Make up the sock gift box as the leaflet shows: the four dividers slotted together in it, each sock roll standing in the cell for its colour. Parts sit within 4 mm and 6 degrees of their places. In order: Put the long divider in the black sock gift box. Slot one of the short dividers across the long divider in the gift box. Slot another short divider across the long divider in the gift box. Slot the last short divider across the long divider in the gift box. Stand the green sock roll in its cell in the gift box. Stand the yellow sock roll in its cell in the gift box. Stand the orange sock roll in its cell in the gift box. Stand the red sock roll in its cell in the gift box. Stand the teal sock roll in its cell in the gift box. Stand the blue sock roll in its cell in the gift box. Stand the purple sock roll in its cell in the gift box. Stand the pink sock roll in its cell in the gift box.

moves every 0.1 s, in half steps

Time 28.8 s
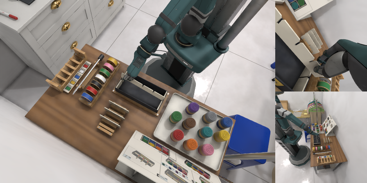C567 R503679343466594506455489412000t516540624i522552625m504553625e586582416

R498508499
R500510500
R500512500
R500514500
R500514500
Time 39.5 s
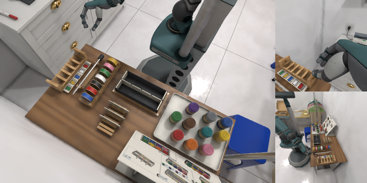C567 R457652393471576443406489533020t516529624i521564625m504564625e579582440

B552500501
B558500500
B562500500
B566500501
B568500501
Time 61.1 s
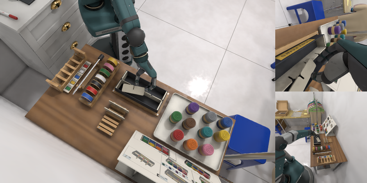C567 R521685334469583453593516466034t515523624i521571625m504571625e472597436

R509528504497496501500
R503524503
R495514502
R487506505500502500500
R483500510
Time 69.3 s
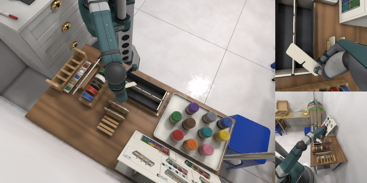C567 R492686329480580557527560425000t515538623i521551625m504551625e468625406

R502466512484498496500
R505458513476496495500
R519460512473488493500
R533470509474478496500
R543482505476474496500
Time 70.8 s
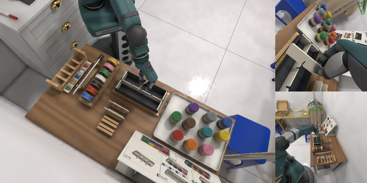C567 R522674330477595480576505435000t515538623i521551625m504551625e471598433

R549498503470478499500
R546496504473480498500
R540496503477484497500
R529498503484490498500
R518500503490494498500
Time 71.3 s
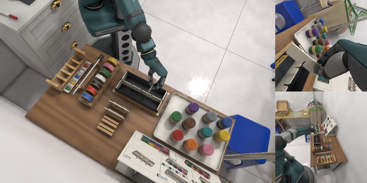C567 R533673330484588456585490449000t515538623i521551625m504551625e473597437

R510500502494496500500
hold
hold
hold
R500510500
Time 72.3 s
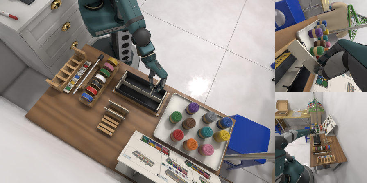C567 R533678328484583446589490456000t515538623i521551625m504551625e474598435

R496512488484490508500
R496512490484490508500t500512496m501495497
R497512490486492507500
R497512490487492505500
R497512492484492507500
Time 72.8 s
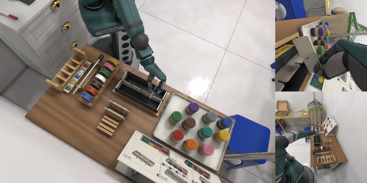C567 R533681325483573434593490465000t515538623i521551625m505551625e475600433

R497514492484492507500
R498516488484492507500
R498520488482494506500
R497516490485494505500
R498510495490496504500
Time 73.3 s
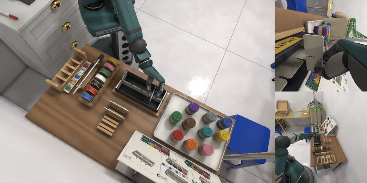C567 R532685322484562424596491472000t515538623i521551625m505551625e476602431

hold
R500502500497500501500
hold
hold
R500492500
R498486499
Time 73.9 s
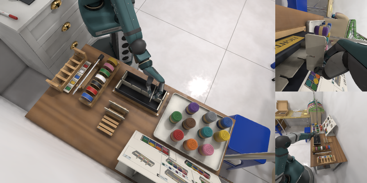C567 R532685322484561422596491473000t515538623i521551625m505551625e476602431

R495482496505504498500
R493484491510506496500
R490490487513508495500
R488496487515510495500t502513496i500493497
R491498490510508496500
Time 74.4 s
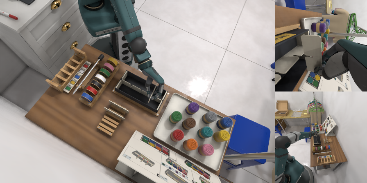C567 R530682319482569429594491467000t515538623i521551625m505551624e475602431

R493500495505504498500
R496500498503502499500
hold
hold
R500502500497498501500
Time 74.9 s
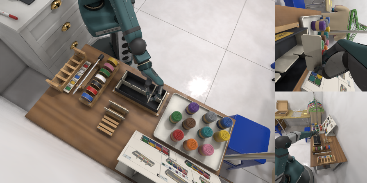C567 R530682319481571432593490465000t515538624i522551625m505551624e475602430

R500504500497498503500
R498506499495498502500
R498506499495498502500
R498510499
R500514500
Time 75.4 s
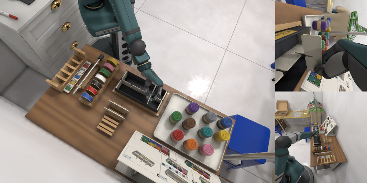C567 R529684318481568429594491467000t515538624i522551625m505551624e475602429

R500518500
R500518500
R499520502
R499520502
R502512501
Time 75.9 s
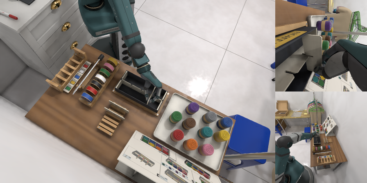C567 R529689319481568429594491467000t515538624i522551625m505551624e476604428

hold
R500500500
hold
hold
R500506500
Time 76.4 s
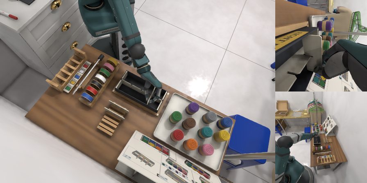C567 R529689318481568429594491467000t515538624i522551625m505551624e476604427

R500514500
R499522502t502513495
R497524501
R497522501
R499518502t502510496i499494497m500496498
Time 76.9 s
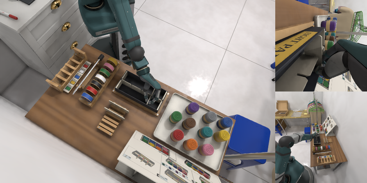C567 R529695319481568429594491466000t515538623i522551625m505551624e477606426

R499512502t500503499i500498499m500499499
Rt500499500i500501500m500501500
R500502500t500497500i500503500m500503500
Rt500495500i500505500m500505500
R500502500t500492500i500511500m500510500
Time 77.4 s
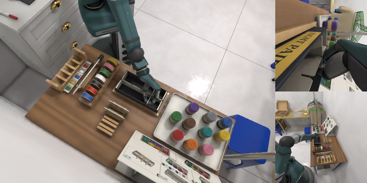C567 R529696319481568429594491466004t515535624i522554625m504554624e477607425

Rt500494501i500512500m500508501
Rt500498501i499511500
Ri499508500
R500498500t500502500
R500488500i500502501
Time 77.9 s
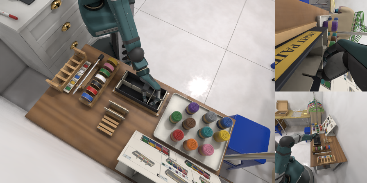C567 R529696319481568429594491466019t515531624i520567625m504562625e477607425

R498474499i500499501
R496450498503502499500i501496501
R493432497505504498500t500498500i501497500m500503500
R481438494514510493500
R471456492522518489500i500499500
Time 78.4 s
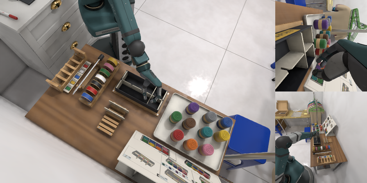C567 R527684318480572433592490462019t515530624i521565626m504564625e474602429

R468472489525522486500
R468484489526524485500
R470492490524524484500
R468496489522526483500
R470496490520526482500
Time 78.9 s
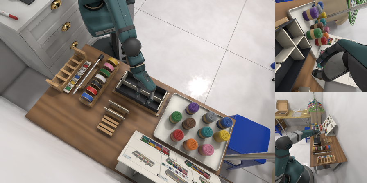C567 R519680316479588456580489441020t515530624i521564626m504565625e471602428

R471496490518526483500
R471496492518526483500
R471496492516528483500
R471496492514528482500
R471496490512528481500
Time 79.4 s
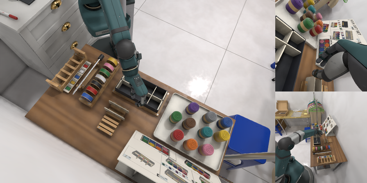C567 R512680315486595474563488423020t515530624i521564626m504565625e468603426

R473498491512528481500
R473498493510528480500
R473498493508530480500
R472498495508530480500
R472498495507528479500
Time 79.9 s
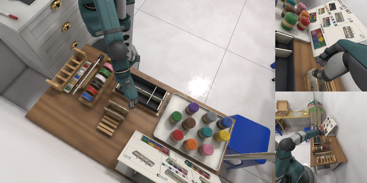C567 R506679313499599486537488408020t515530624i521564626m504565625e466603425

R472496495507528479500
R474498496505530478500
R472500495505530478500
R470498494503528477500
R472498495501528477500
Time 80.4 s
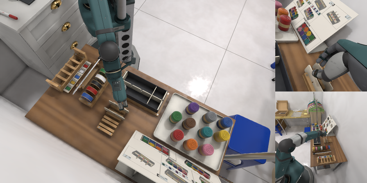C567 R499679312518598490506488401020t515530624i521564626m504565625e463601426

R471500497501528477500
R469500496499528476500
R469500496496526477500
R469500496496526477500
R469498496495526476500
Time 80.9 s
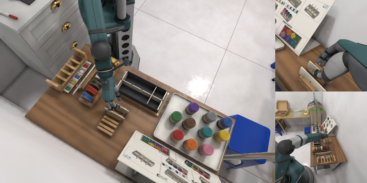C567 R492678310536591481477489403020t515530624i521564626m504565625e459599428

R468500498493526475500
R466500499491526475500
R465502496491524475500
R465502496489524474500
R465504496486522475500
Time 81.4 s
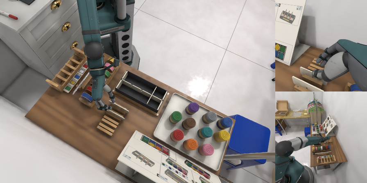C567 R484678309551578464453491412020t515530624i521564626m504565625e456598429

R468514498488518478500
R473524498490514483500
R484528498494508489500
R494526500
R497516501
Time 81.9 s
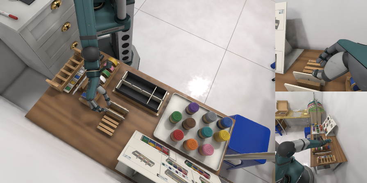C567 R479683308556568453443491419020t515530624i521564626m504565625e455600427

R497504501500500500500
hold
R500500500
R500502500
R500510500
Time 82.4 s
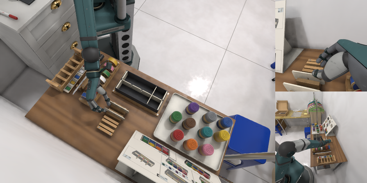C567 R478684308556568453442491419020t515530624i521564626m504565625e455600426

R500522500
R501538498
R503546499
R502538501
R499526502t500505500i500493500m500495500
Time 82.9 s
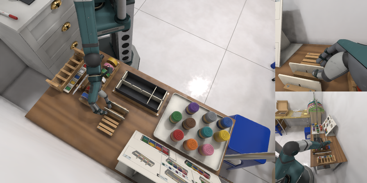C567 R479693307556568453443491419020t515530624i521564626m504565625e456604422

R497514501
R498506499i500493499m500495500
Rt500504500i500493499m500495500
Rt500504500i500494500m500495500
Rt500504500i500495500m500495500
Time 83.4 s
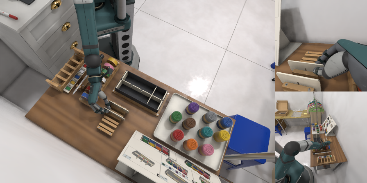C567 R478695307556568453443491419004t515536624i521554626m504556626e456605421

Rt500504500i500496500m500495500
Rt499500500i500498500
Rt500506498i499495498m500499499
Rt501512496i499491496m500498498
Rt502516494i499489495m500497497
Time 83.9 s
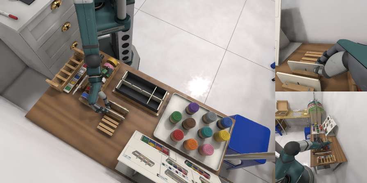C567 R478695307556568453443491419000t515538624i521551625m504553625e456605421

R500498500i499490496
R500488500t502515494i499489495m500496498
R500472500
R499448502
R501426503i498489496m500497499
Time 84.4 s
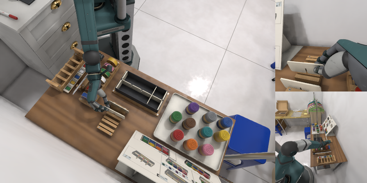C567 R478689307556568453443491419000t515539624i522551625m504553624e455602424

R513410512502494505500
R530410523506488511500
R546432536510482517500
R557462545511476522500
R561484547510474523500
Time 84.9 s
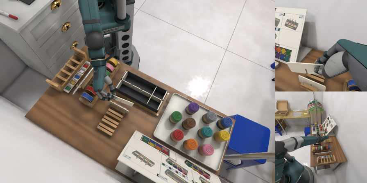C567 R488671316552578466457490410000t515539624i521551626m504553625e456593437

R561492547510472523500
R560496544507472525500
R558496543505470524500
R558498543505470524500
R556496542504470523500
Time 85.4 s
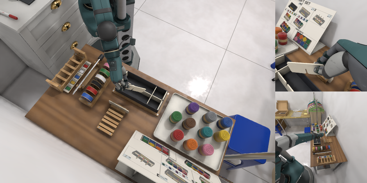C567 R501670328541589482482488402000t515539624i521551626m504553625e459591443

R552496541502470522500
R552498541500470522500
R551498538498470521500
R548498537499470519500
R543504533498474516500
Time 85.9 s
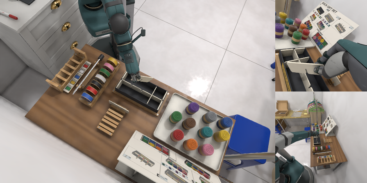C567 R514670339524597490515486402000t515539624i521551626m504553625e462589447

R534512527498478514500
R522526515499486508500
R510534506498492506500
R503526499498488510500
R500512494496482516500
